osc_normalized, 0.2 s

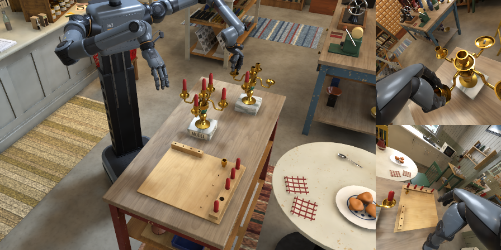R 607 -25 423, 0 0 -100, 100 0 0, 96, tips 17 -13 122, 29 106 123, 6 107 125, -18 107 121. L 447 524 239, 12 -23 -96, 30 -92 26, 20, tips 17 -28 123, 25 -63 125, 6 -65 124, -13 -40 59. Base. Camera 1781 -550 1205, -67 39 -63, 50 87 0

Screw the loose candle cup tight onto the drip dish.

[0.000, 0.000, 0.000, 0.000, 0.000, 0.000, -1.00, 0.000, 0.000, 0.000, 0.000, 0.000, 0.000, 0.000, 0.000, 0.000, 0.000, 0.000, 0.000, 0.003, -0.001, 0.001, 0.025, 0.020, -0.650, 0.89, -0.001, 0.025, 0.011, 0.006, -0.010, -0.002, 0.000, -0.011, 0.001, 0.000, -0.003, -0.009, 0.000, 0.000, 0.000]
